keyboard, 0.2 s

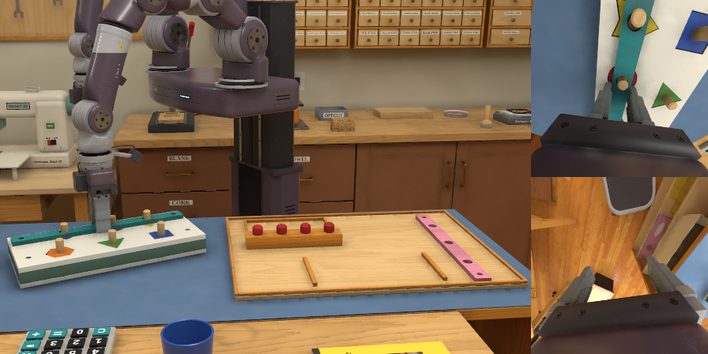R -461 334 1634, 0 100 0, 60 0 -80, 94. L -341 445 1226, 0 100 0, 47 0 -88, 29. Base. Camera 501, 0 27 96, 100 0 0

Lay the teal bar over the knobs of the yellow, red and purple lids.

L> z15
